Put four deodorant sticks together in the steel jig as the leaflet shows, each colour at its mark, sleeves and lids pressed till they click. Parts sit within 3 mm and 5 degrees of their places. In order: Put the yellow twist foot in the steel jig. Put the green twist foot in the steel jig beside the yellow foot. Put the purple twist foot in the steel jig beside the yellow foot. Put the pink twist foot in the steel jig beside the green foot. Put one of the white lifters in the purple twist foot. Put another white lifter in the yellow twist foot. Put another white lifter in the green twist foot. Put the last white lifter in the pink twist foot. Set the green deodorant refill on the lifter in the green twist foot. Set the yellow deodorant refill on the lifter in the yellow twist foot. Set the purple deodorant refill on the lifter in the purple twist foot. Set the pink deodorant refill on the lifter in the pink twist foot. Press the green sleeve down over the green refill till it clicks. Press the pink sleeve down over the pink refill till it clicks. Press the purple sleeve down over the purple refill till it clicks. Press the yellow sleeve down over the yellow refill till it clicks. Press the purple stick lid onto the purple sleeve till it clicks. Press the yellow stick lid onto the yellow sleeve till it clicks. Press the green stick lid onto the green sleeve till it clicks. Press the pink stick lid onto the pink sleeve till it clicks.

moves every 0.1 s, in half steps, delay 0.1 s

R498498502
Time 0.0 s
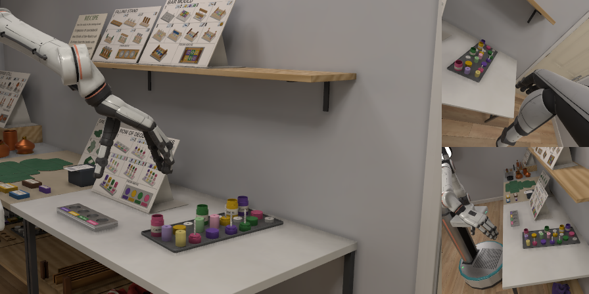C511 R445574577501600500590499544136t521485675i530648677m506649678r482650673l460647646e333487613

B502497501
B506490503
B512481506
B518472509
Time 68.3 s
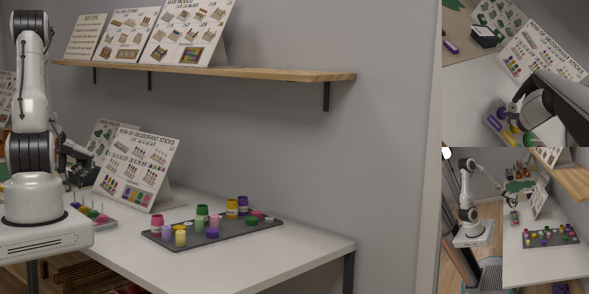C511 R363628735500600501555499583016t521539676i522591678m509562602r486558590l470556582e367489634

R502504498
hold
hold
hold
R500510498
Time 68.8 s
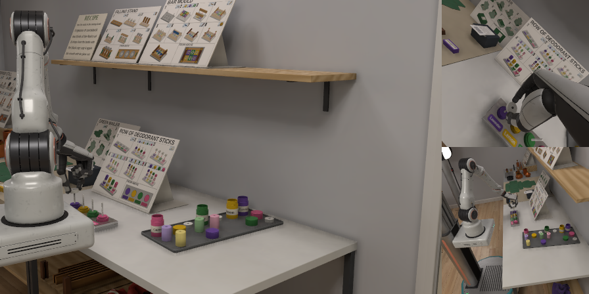C511 R364629735500600501555499583016t521539676i522591678m509562602r486558590l470556582e367490635

R498524498502500502500
R498536498
R502538498
R502530498
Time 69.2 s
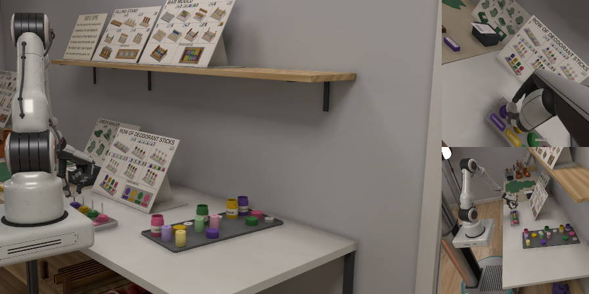C511 R363633735500600502555499583016t521539676i522591678m509562602r486558590l470556582e366491638

R500520500
R500510498
hold
hold
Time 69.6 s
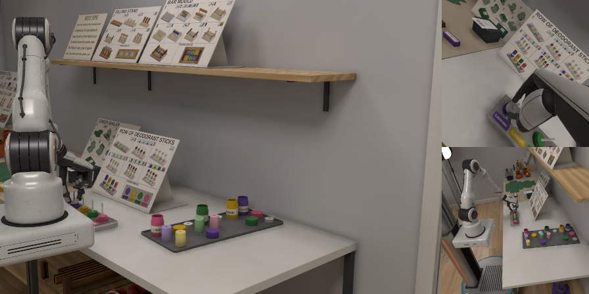C511 R363639735500600502555499583016t521539676i522591678m509562602r486558590l470556582e365494642

hold
Rt500501500
R502500500i500499500
Rt500499500i500501500
R502492498t500499500i500502500
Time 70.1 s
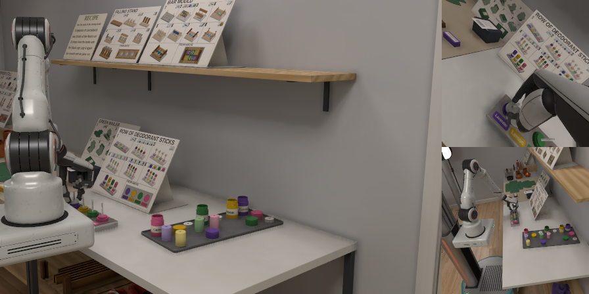C511 R363639735500600502555499583016t521539677i522591678m509562602r486558590l470556582e365494642

R506470496500502500500t500498500i500503500
R516450493500504500500t500497500i500503500
R541438484500510500500i499505500m500500501r500500501l500500501
R567438474498516500500t500499500m500500502r500500502l500500502
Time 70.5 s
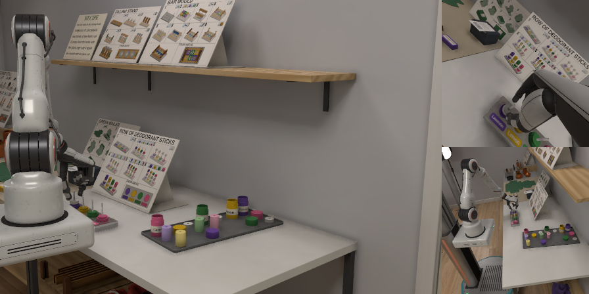C511 R365633734500600502557498582019t521537677i522593678m509562602r486558590l470556582e366491637

R586452469498522500500m500500503r500500503
R598470466498526500500i500501500l500500502
R602486464498528498500
R604494462500530498500
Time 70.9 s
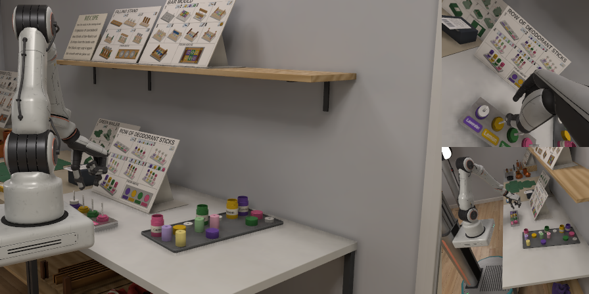C511 R382623728499600502569499573022t521536677i521597678m509562605r486558593l470556584e373486627

R602500462500532498500
R602502464500534498500
R602504464498534498500
R604504462498534498500
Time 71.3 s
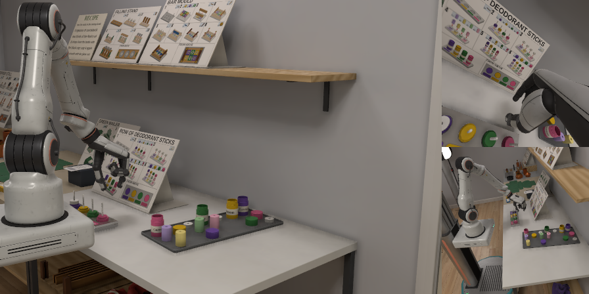C511 R404622720499600502584500555022t521536677i522597678m509562605r486558593l469556585e377485624

R604504462500536498500
R602502464500536496500
R602502464498534496500
R604502462498534498500
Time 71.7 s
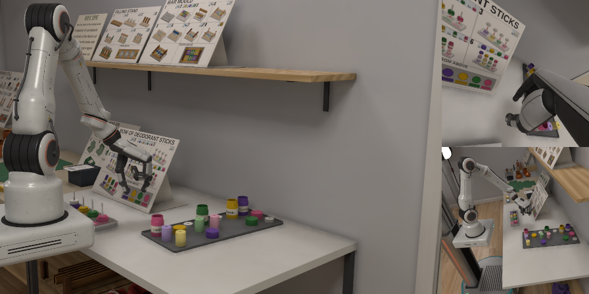C511 R430623711499600501596500528022t521536677i522597678m509562605r486558593l469556585e384486626

R604504462500532498500
R602504464500530496500
R602506462500530496500
R600508462500530496500
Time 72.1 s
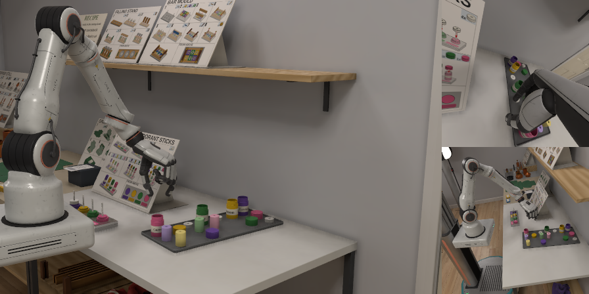C511 R449624705499600501600501508022t521536677i522597678m509562605r486558593l469556585e389487628

R586510469500524496500
R571510474498518496500
R547510481498512498500
R525510489500506498500
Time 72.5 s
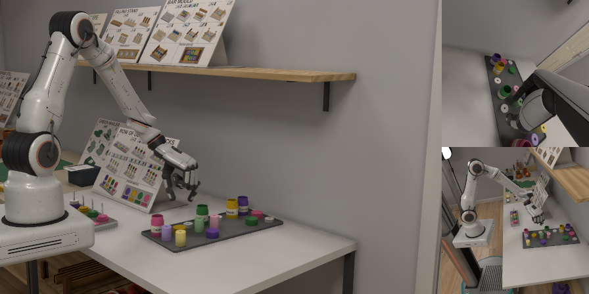C511 R468626698499600501599501490022t521536677i522597678m509562605r486558593l469556585e397490632

R512506495
hold
R500498498
hold
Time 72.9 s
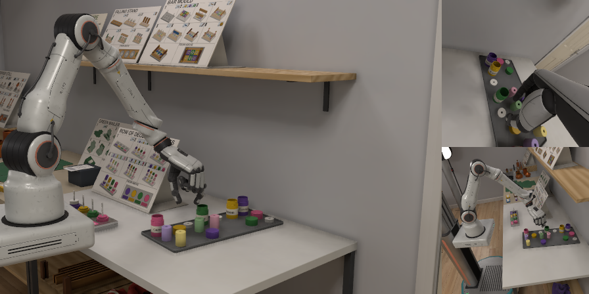C511 R472628697500600501599500487022t521536677i522597678m509562605r486558593l469556585e399491633

hold
hold
R500518498
R502538498502502498500
